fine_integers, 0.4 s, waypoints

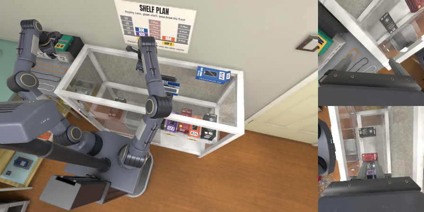R 522 -87 1234, -1 25 -97, 100 3 0, 23. L 494 475 1221, 0 -1 -100, -71 -70 1, 110. Base. Camera -15 -356 1949, 43 13 -90, 27 -96 -1
52217,-8687,123444,-20554,-21142,-2587,2264,49396,47547,122095,28877,-12144,35,10991,0,0,0

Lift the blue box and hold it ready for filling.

52299,-9412,123360,-20549,-21019,-2620,2264,49489,46829,122339,28919,-12185,-22,10991,-37,-9404,-1406
